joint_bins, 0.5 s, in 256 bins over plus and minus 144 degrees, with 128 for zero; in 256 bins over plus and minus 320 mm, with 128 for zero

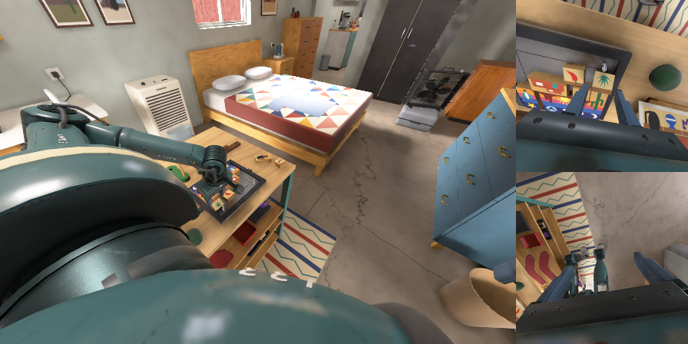R joints 113 58 -94 123 -71 97 -114, 356 -216 319, 0 0 -100, 0 -100 0, 110. L joints 41 88 -71 127 -120 78 -44, 291 414 77, 0 24 -97, -100 -1 0, 48. Torso joints 420. Base. Head 39 44. Camera 93 52 572, 56 46 -69, 64 -77 0

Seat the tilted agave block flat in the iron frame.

128 128 128 128 128 128 128 255 126 126 127 126 125 126 129 110 128 128 128 128 128 128
